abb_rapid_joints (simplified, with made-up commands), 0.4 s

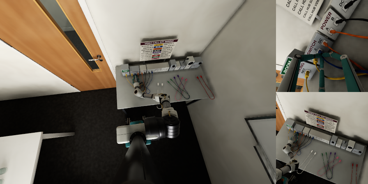R joints 41 19 -97 59 -48 -55 -50, 721 -59 39, 97 0 -24, -24 0 -97, 1, tips 0 -7 197, 7 3 198, -5 2 198. Torso joints 484. Base. Camera 33 -13 1203, 36 -4 -93, -13 -99 0
MoveAbsJ [40.6,19.4,-96.7,59.0,-47.9,-55.5,-50.0], v10, fine, tool0;
g_MoveTo 0.9;
Set_thumb [0.0,-7.3,197.2];
Set_index [6.8,3.2,198.1];
Set_middle [-5.1,2.5,197.5];
Set_torso [483.8];
Set_base [0.0,0.0,0.0];

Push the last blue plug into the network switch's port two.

MoveAbsJ [40.8,19.5,-96.5,59.1,-47.6,-55.2,-50.4], v10, fine, tool0;
g_MoveTo 0.0;
Set_thumb [0.0,1.8,194.8];
Set_index [-7.6,-4.4,192.8];
Set_middle [7.0,-4.1,193.3];
Set_base [0.0,-0.1,0.0];
